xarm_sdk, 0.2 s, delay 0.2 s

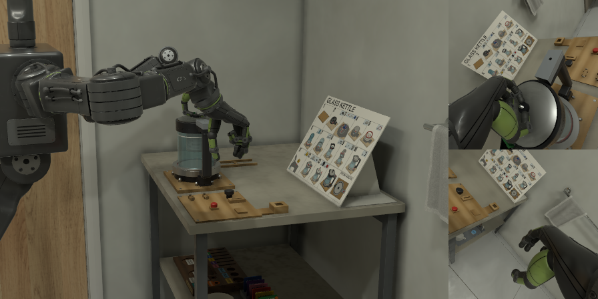R 449 -284 242, 0 0 -100, 98 22 0, 45, tips 15 17 124, 23 77 125, 7 77 125, -10 40 66, -21 39 60. L 584 326 207, -1 0 -100, -80 59 0, 9, tips 17 -29 108, 19 -61 108, 6 -45 63, -10 -43 56, -22 -42 51. Base. Camera -105 -1671 623, 36 90 -24, 93 -37 0
right.set_servo_cartesian([449.4, -283.9, 242.1, -180.0, -0.2, 102.5])
right.set_gripper_position(397)
right.move_thumb(14.7, 16.7, 123.7)
right.move_index(23.4, 76.5, 125.2)
right.move_middle(6.5, 76.7, 124.9)
right.move_ring(-9.6, 40.2, 66.1)
right.move_little(-21.0, 38.8, 59.8)
left.set_servo_cartesian([584.1, 326.4, 207.1, 179.8, -0.5, -126.4])
left.set_gripper_position(77)
left.move_thumb(16.9, -29.3, 107.5)
left.move_index(19.4, -61.2, 108.1)
left.move_middle(6.1, -44.7, 62.7)
left.move_ring(-9.9, -43.3, 55.6)
left.move_little(-21.9, -42.0, 50.9)
base.move(0.0, 0.0, 0.0)

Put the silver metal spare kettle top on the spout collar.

right.set_servo_cartesian([449.6, -284.0, 242.0, -180.0, -0.2, 102.5])
right.move_thumb(14.9, 16.8, 123.7)
right.move_index(23.5, 76.6, 125.2)
right.move_middle(6.6, 76.5, 124.8)
right.move_ring(-9.6, 40.1, 65.3)
right.move_little(-20.7, 38.7, 59.8)
left.set_servo_cartesian([583.7, 326.4, 206.9, 179.6, -0.2, -126.5])
left.set_gripper_position(193)
left.move_thumb(15.8, -18.3, 108.4)
left.move_index(16.7, -73.9, 107.3)
left.move_middle(6.1, -43.7, 67.7)
left.move_ring(-9.9, -41.3, 59.6)
left.move_little(-20.9, -40.0, 52.9)
